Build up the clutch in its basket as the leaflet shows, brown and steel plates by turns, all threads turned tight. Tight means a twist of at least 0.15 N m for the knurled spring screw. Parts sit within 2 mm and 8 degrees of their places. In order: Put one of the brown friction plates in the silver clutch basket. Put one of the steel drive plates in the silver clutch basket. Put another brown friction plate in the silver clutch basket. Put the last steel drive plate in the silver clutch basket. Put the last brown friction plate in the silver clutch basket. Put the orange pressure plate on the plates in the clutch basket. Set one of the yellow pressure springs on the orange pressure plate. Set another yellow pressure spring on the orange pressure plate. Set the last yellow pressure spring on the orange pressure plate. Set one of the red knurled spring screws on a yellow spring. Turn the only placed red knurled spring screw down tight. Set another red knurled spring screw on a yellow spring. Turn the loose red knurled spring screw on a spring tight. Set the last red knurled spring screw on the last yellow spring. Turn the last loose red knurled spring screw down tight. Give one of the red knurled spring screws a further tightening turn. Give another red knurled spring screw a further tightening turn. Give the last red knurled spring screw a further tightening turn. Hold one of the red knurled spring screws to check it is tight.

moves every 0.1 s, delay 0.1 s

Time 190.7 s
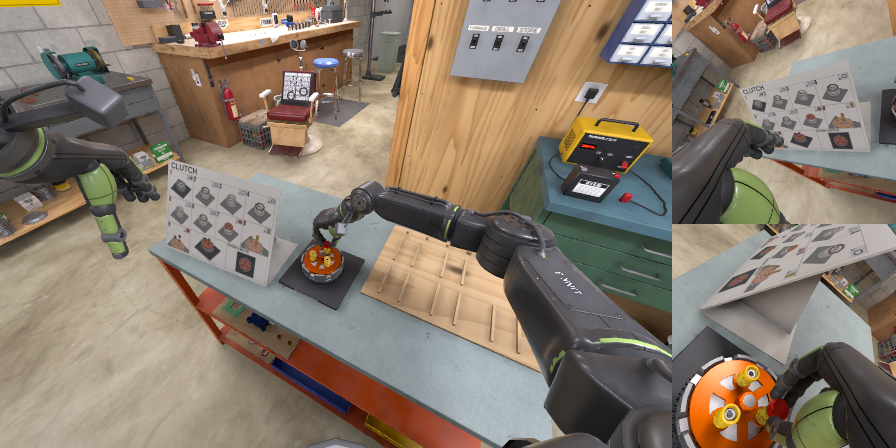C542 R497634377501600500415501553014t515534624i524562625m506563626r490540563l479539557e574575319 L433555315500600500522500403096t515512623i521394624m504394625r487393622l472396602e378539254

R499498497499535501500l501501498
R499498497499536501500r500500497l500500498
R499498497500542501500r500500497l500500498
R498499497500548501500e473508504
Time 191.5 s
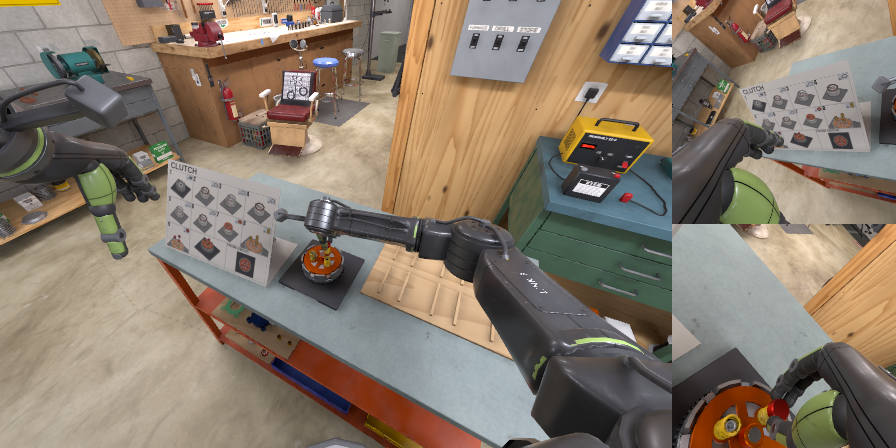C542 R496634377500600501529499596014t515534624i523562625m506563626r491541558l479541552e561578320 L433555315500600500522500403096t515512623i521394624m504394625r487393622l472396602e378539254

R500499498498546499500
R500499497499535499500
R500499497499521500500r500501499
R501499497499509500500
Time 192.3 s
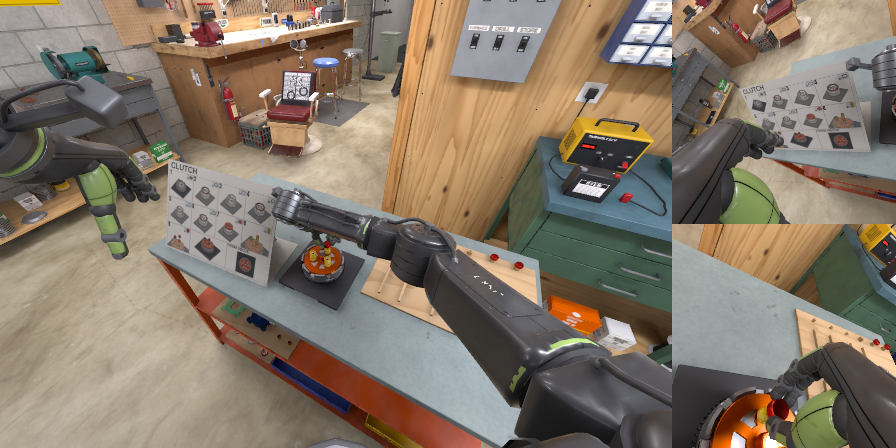C542 R496633378500600501580499560014t515534624i523562625m506563626r490542556l478542551e538579318 L433555315500600500522500403096t515512623i521394624m504394625r487393622l472396602e378539254

R500498497499471500500t500499500i500501500m500501500r500499500e532500504
R500498497499456500500t499497500i500502500m500503500r500499500
R501499497500449501500t499496500i499503500m500503500e552497503
R501499497500449501500
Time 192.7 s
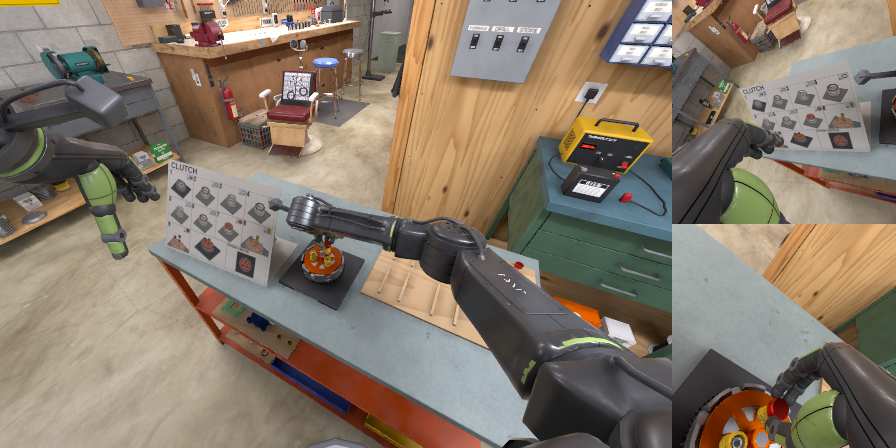C542 R496633378501600500542499591019t516532624i524565626m506566626r490542556l478542551e551579320 L433555315500600500522500403096t515512623i521394624m504394625r487393622l472396602e378539254

R501499497500449500500
R501499498501450500500e537492497
R501499499501454501500
R502498500500457501500i500499500e519488499
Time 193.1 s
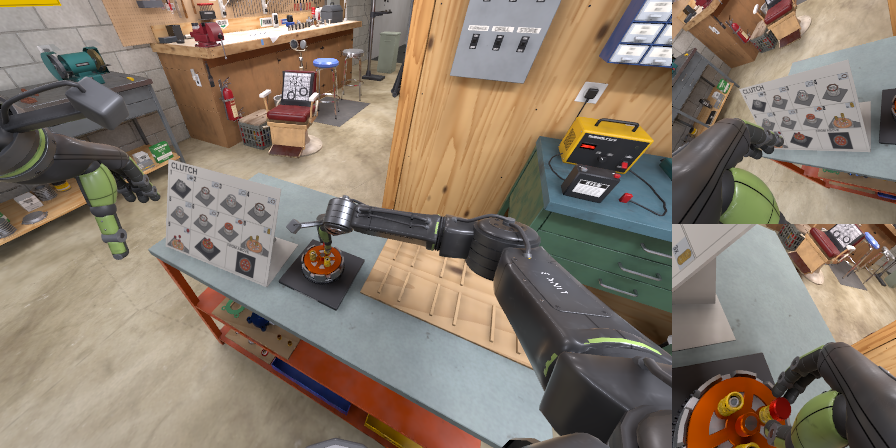C542 R496634377501600500469500595023t515529624i523567625m506568626r490542556l478542551e570577319 L433555315500600500522500403096t515512623i521394624m504394625r487393622l472396602e378539254

R502498501500460500500m501499499
R502498501501464500500
R502499501501466500500t500499500m500499500r500500501l500500501
R502498501501466500500r500499502
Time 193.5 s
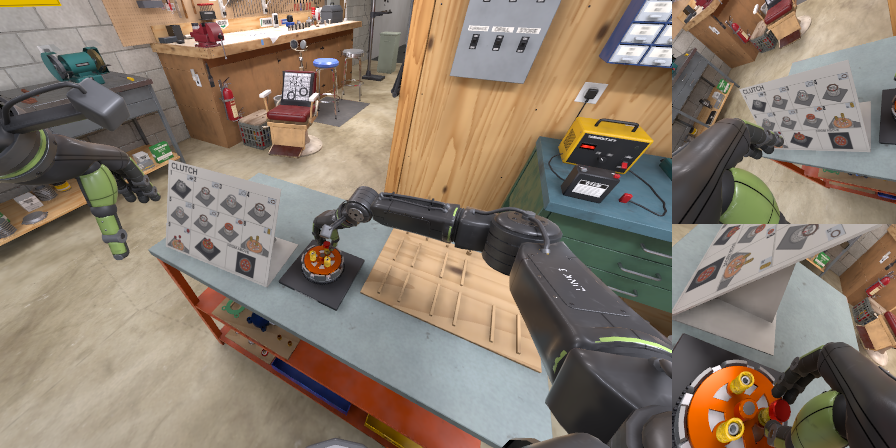C542 R497634377500600500423500564022t515529624i523566625m507567625r490542556l478542551e576573319 L433556315500600500522500403096t515512623i521394624m504394625r487393622l472396602e378539255

R501499500500466500500r500499506l501497503
R501500500500465499500t500499500r500499504l501497504
R501501499500466499500i501500500l500499503
R501500498500468500500r500500502l500500502
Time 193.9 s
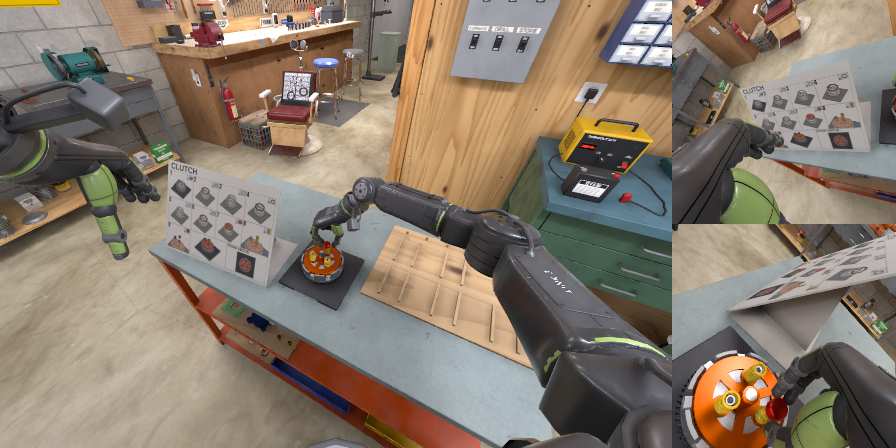C542 R497634378500600500402500518023t515528624i523566626m506567626r490540561l479539555e570575320 L433556315500600500522500403096t515512623i521394624m504394625r487393622l472396602e378539254

R501500498500470500500l500500502
R500499499500473500500r500499503
R500499498500484500500r500500502l500500502
Rr500500502
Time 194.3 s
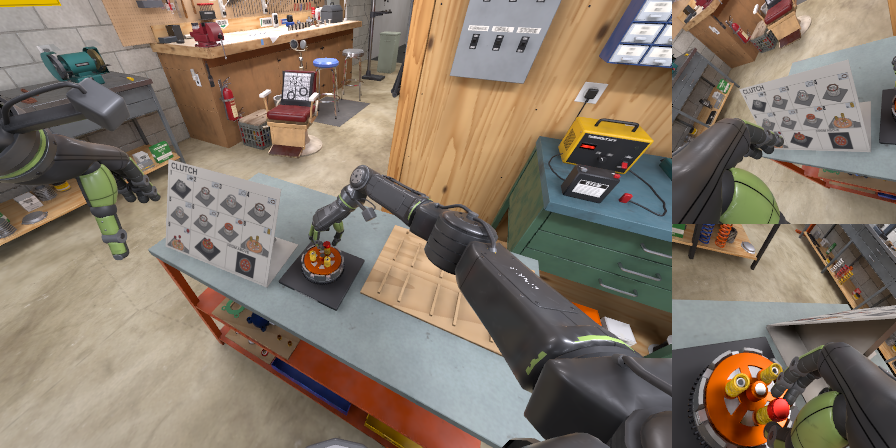C542 R496633378499600499403499477024t515528624i524566625m506567626r490540564l478539557e553575321 L433556315500600500522500403096t515512623i521394624m504394625r487393622l472396602e378539254

Rr500500502l500500502
hold
R502498499
Ri500498500m500498500
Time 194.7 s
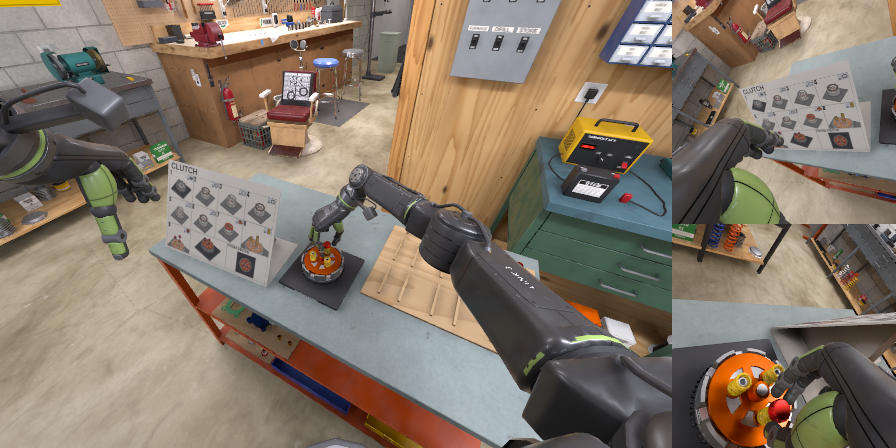C542 R496633378499600500403499475024t515528624i524566625m506567626r490540566l478539559e551574321 L433555315500600500522500403096t515512623i521394624m504394625r487393622l472396602e378539254

Rt500504501i500495500m500494500
R501499498500501500500i500495500
R501499498501504500500t500504500i500494500m500497500
R502499498501509500500t500501499i500494499m500500499
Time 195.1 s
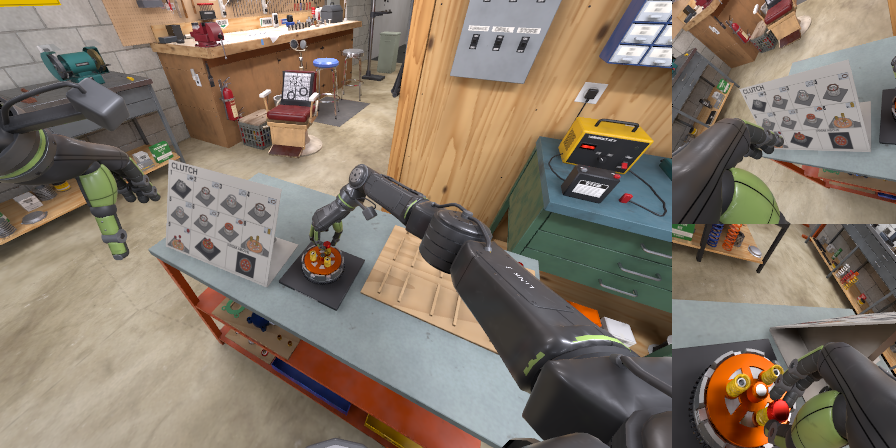C542 R496633378500600500403499477018t515530625i524562626m507563626r490540566l478539559e551574321 L433556315500600500522500403096t515512623i521394624m504394625r487393622l472396602e378539254

R502499499500519500500t500508498i499497499m500495498
R502498500500531500500t502517495i498494497m499490496r500501498l501501498e540502496
R502497499501538501500t503525491i497490496m499486494r500500497
R501497499501537501500t503526490i497487495m499485493l501501497
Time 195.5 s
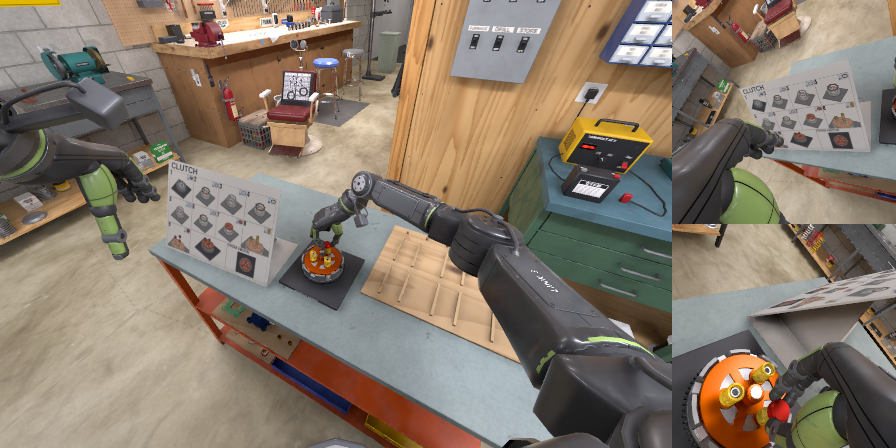C542 R497634378501600500401501511014t515532624i524561625m506563626r490540565l479539558e564576320 L433555315500600500522500403096t515512623i521394624m504394625r487393622l472396602e378539254

R500497499500535502500r500500497
R500496498500534502500t503524491r500500497l500500498
R500496498500534501500l500500498
R499497497500534500500r500500497l500500498
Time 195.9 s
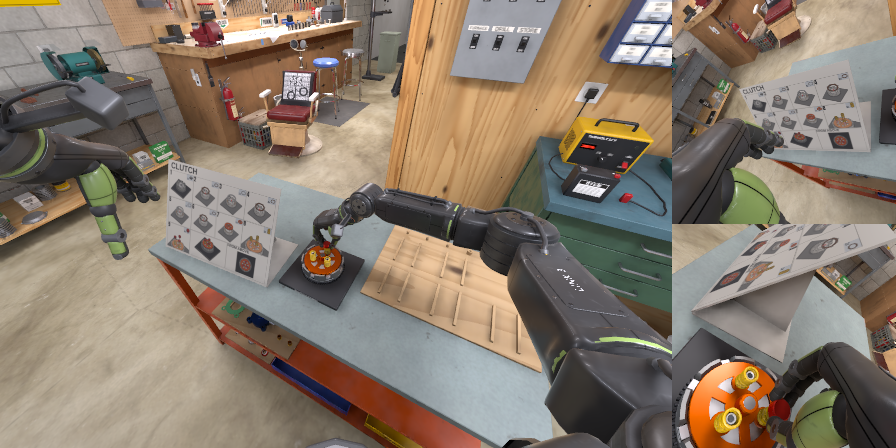C542 R497634377500600500419500559013t514534624i524560625m506563626r491540561l479540556e575573319 L433555315500600500522500403096t515512623i521394624m504394625r487393622l472396602e378539254

R499497497500535500500
R499497497500539501500r499500497l500501498
R499497497499544501500
R499497497499548500500e469506505
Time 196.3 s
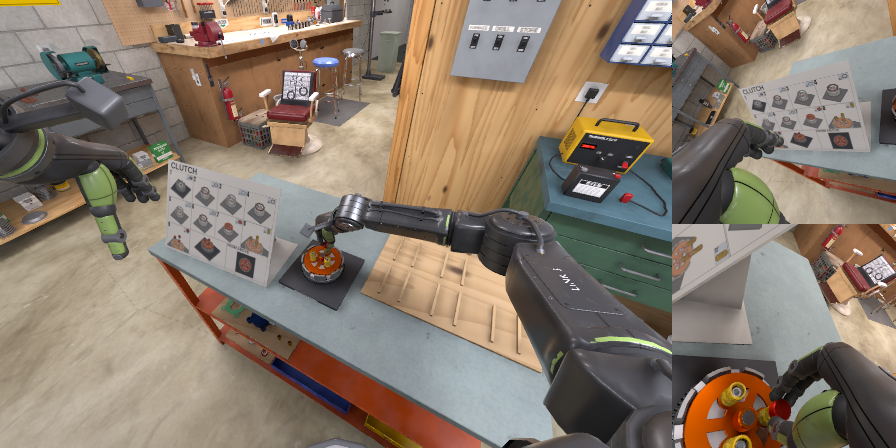C542 R496634377500600500462500592013t513534624i524560625m506564626r490540558l479541553e574573319 L433555315500600500522500403096t515512623i521394624m504394625r487393622l472396602e378539254

R499497497499550500500t506522491m499483492r500501499l500501498
R499497497499547500500
R500497497499542500500e458503502
R500497497499536499500r500502499
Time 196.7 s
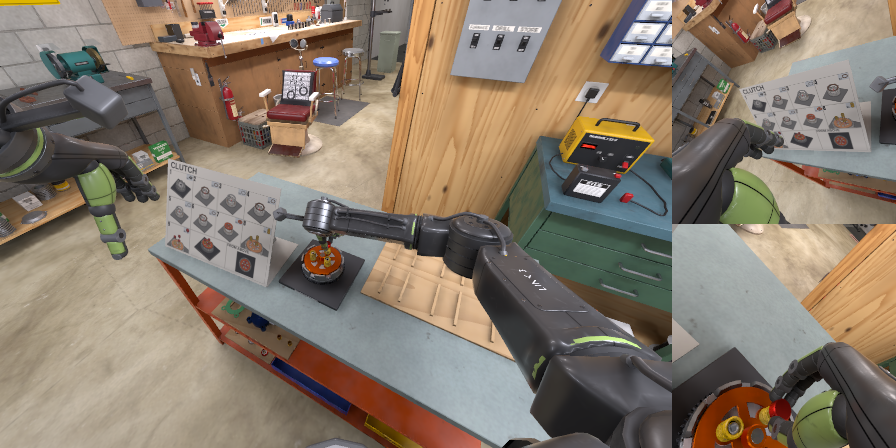C542 R496634377499600501529500596013t513534624i524560625m505564626r490541557l478542551e561576320 L433555315500600500522500403096t515512623i521394624m504394625r487393622l472396602e378539254

R501497497499531499500
R501497497499526500500
R501497497499522500500
R501497497499520500500
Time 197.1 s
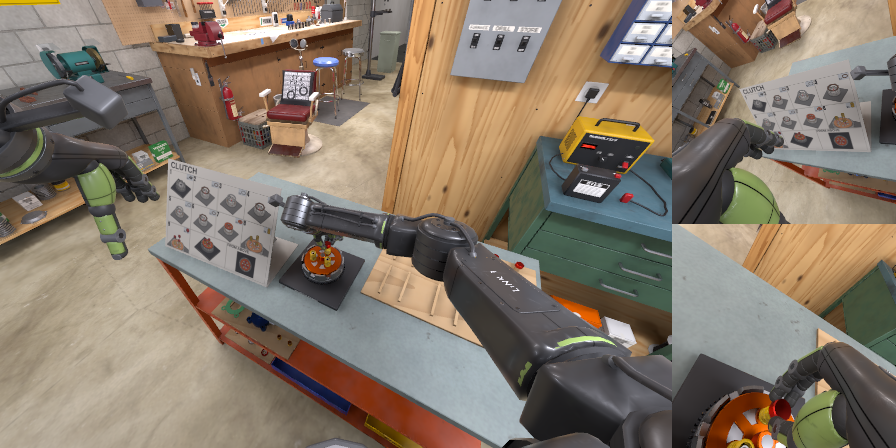C542 R496634378500600501566499575013t513534624i524560625m505564626r490542556l478542551e547577319 L433555315500600500522500403096t515512623i521394624m504394625r487393622l472396602e378539254

R501497497499518499500
R501497496498512499500t508523491m500483493
hold
R501497496499502500500
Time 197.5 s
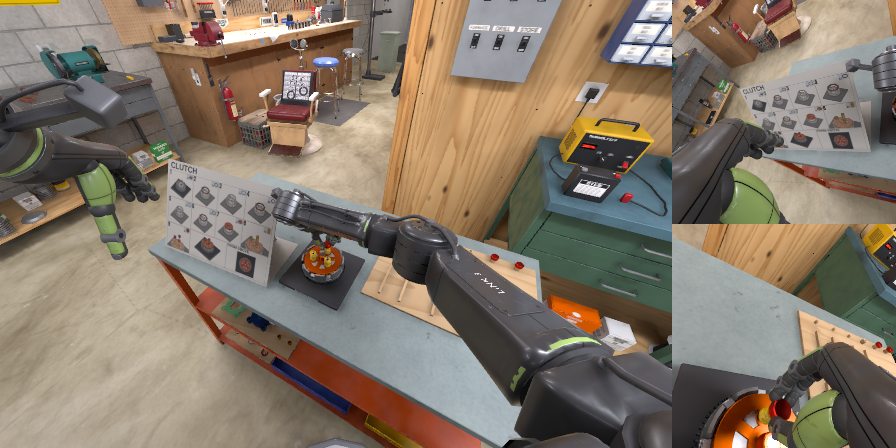C542 R496634378501600501580499560013t513534624i524560625m506564626r490542556l478542551e539577318 L433555315500600500522500403096t515512623i521394624m504394625r487393622l472396602e378539254

hold
R501497496499500500500t507519493i498489496m499486494
R501497496499495500500t503507498i499496499m500495498
R501497496499488500500t500499500i500501500m500501500
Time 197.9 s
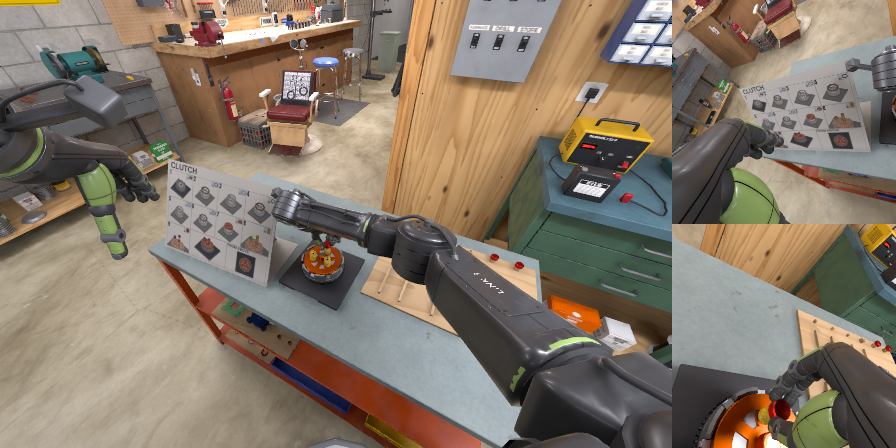C542 R496634378501600501580499561013t513534624i524560625m506564626r490542556l478542551e538577318 L433555315500600500522500403096t515512623i521394624m504394625r487393622l472396602e378539254

R501497496499475500500t500497500i500503500m500503500e527497505
R501497496499462500500t499495500i499504500m500504500e540495506
R501498496500454501500e547496504
R501500497500453500500i499502500e546497500
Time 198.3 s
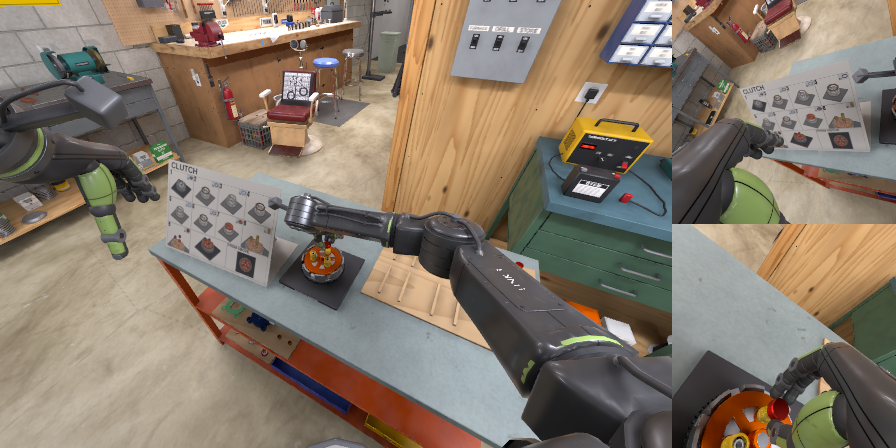C542 R496633378501600501547499588022t513530624i524565626m506568626r490542556l478542551e550576321 L433555315500600500522500403096t515512623i521394624m504394625r487393622l472396602e378539255

R502500498500453500500t500499500
R502500498500455500500i500500499
R502499499500471501500
R501499499500489501500m500499500r500499502l500499501
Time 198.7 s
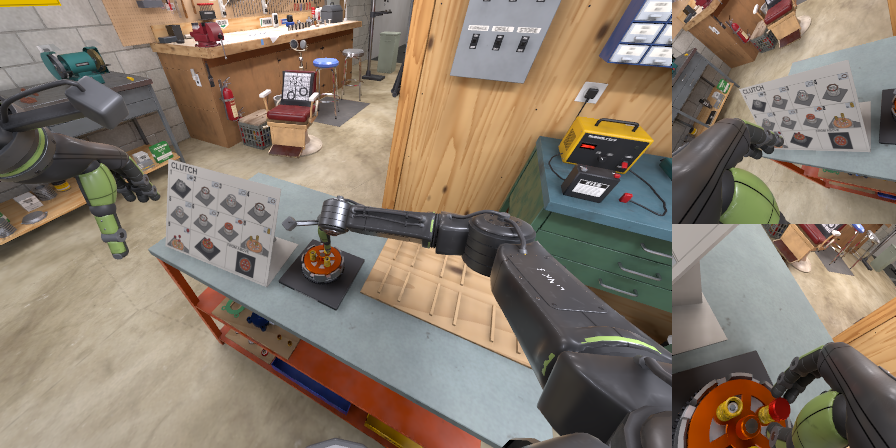C542 R496634377501600500483500598024t513528624i524566625m506569626r490542556l478542551e568575320 L433555315500600500522500403096t515512623i521394624m504394625r487393622l472396602e378539255

hold
R500499499t501500500m500499499
Rr500500502l500500501
Rm500498499l501500501
Rl501500501
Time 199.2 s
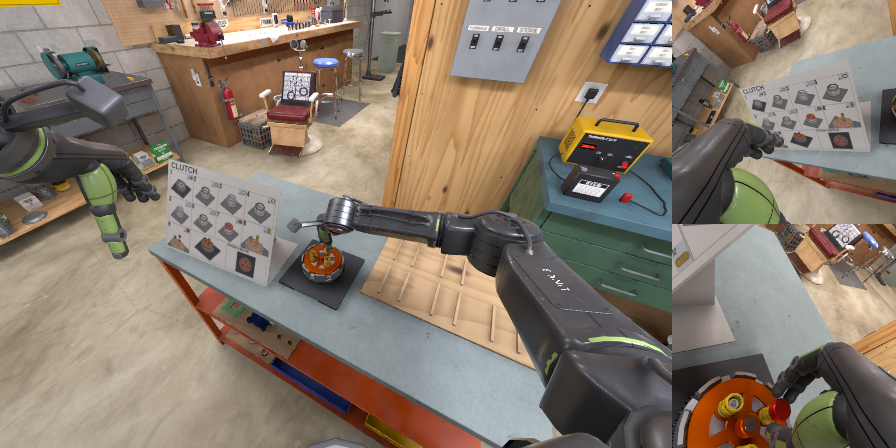C542 R496634377500600500478500598024t513528624i524566625m506568626r490541559l478541552e570575320 L433555315500600500522500403096t515512623i521394624m504394625r487393622l472396602e378539255

R500499500l501500501
hold
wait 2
Rt502504501i500497501r500499507l500498506
hold
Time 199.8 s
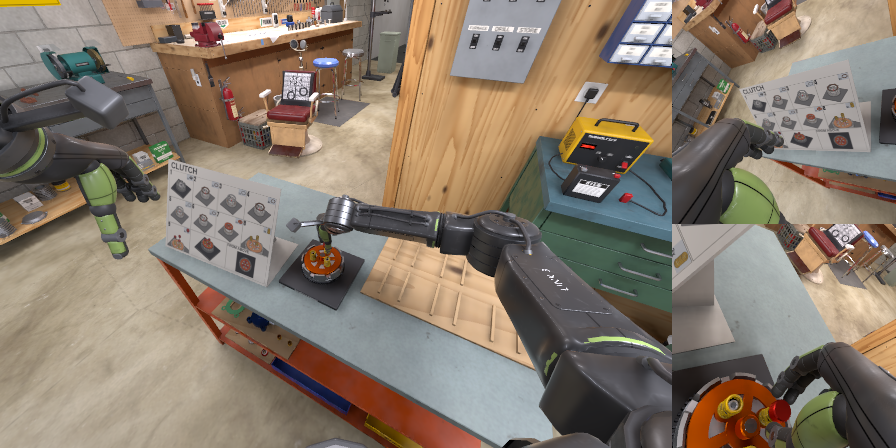C542 R496634377500600500479500598023t513528624i524566625m506567626r490542560l479541554e570575320 L433555315500600500522500403096t515512623i521394624m504394625r487393622l472396602e378539255

Rt501504500i500496500r500499505
Rt500506500i500494500
Rt500506500i500494500
Rt500500499i500496500
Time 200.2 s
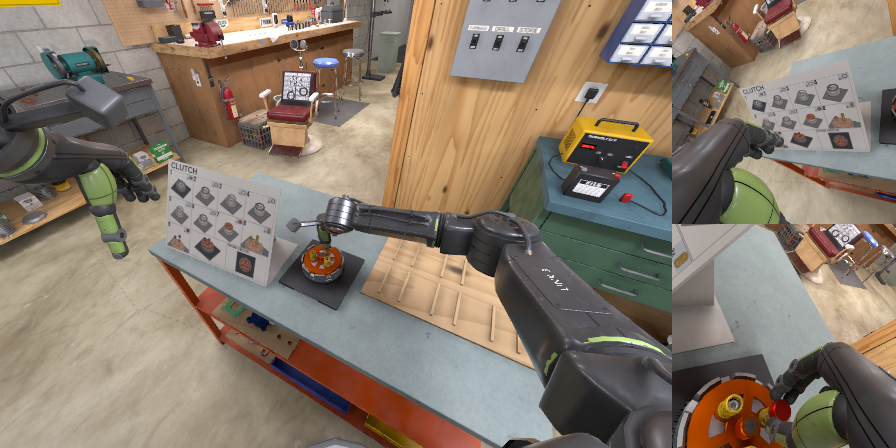C542 R496634377500600500479500598016t515533625i524561626m506567626r490540566l478539559e570575320 L433555315500600500522500403096t515512623i521394624m504394625r487393622l472396602e378539255

Rt501511496i499495498m500494498r500500499
Rt503522490i498490495m499488495r500500497l501501498
Rt504532485i497486493m499484493
Rt504530486r500500497l501500497
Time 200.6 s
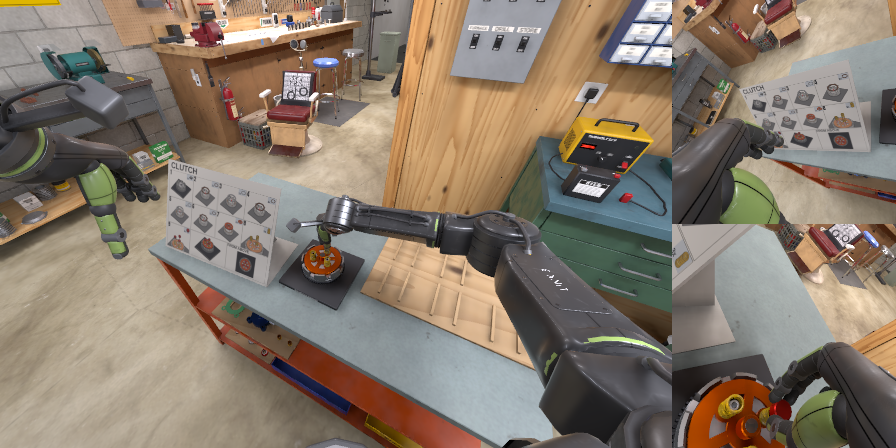C542 R496634377500600500479500598012t515535624i524558625m506566625r490540564l479539558e570575320 L433555315500600500522500403096t515512623i521394624m504394625r487393622l472396602e378539255

Rr500500497l500500498
Rm500484494l500500498
R502498499500504500500i497488496r500500497l500500498
R502498499500511500500
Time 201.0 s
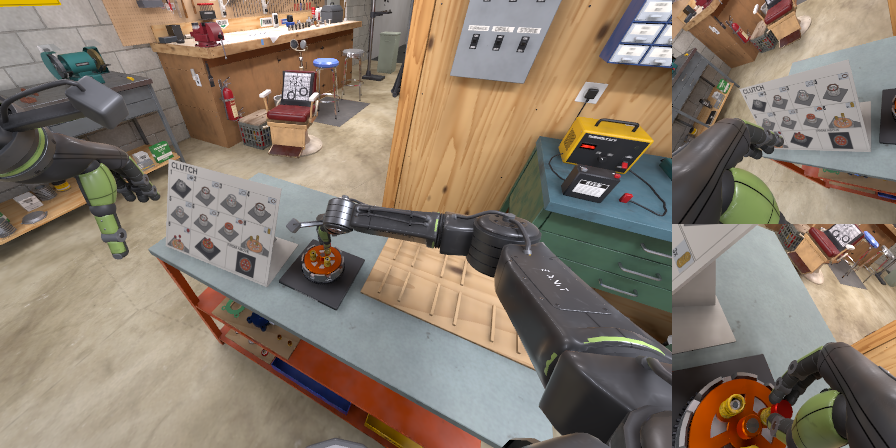C542 R496634377500600500479500598011t515536623i524558624m506566625r490540561l479540555e570575320 L433555315500600500522500403096t515512623i521394624m504394625r487393622l472396602e378539255

R501498500500516500500t503528487m499483493r500500497l500501498e488499502
R502498500500519500500t503528487i498487494m499482492l500501498
R503498499500520500500
R503499499500520500500i498489495m500481492r499501498l500501498
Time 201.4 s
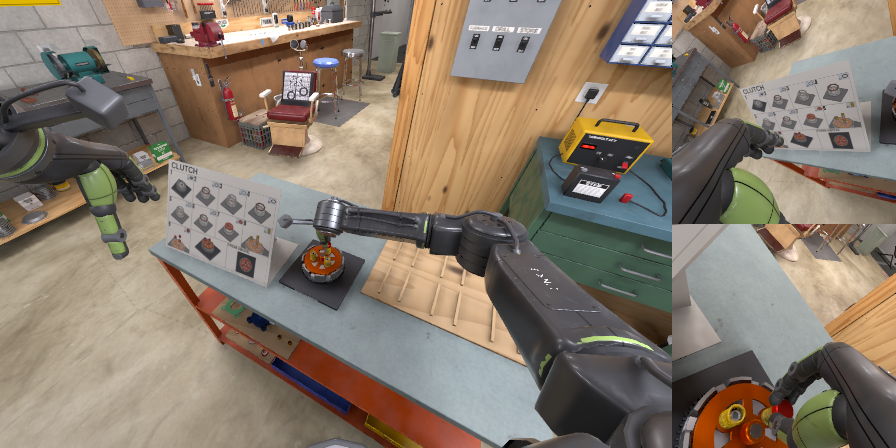C542 R496634377500600500502500600009t514537623i523556624m506567625r491540558l479540553e566575320 L433555315500600500522500403096t515512623i521394624m504394625r487393622l472396602e378539254

R503499499499519500500
R504498499499519500500
R504499499499520499500t508528487r500502499
R504499499500520499500i498492497m498479491e479499501
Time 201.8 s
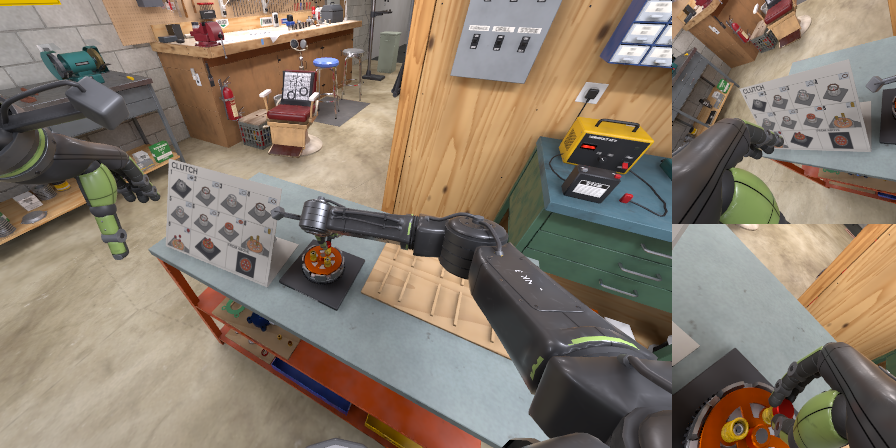C542 R495634377499600500529500596009t511537623i523554624m507568626r490541556l478541551e559577320 L433555315500600500522500403096t515512623i521394624m504394625r487393622l472396602e378539254

R505499498500520499500
R505499498499520500500
R505499498499521500500
R505499497499521500500t510528488
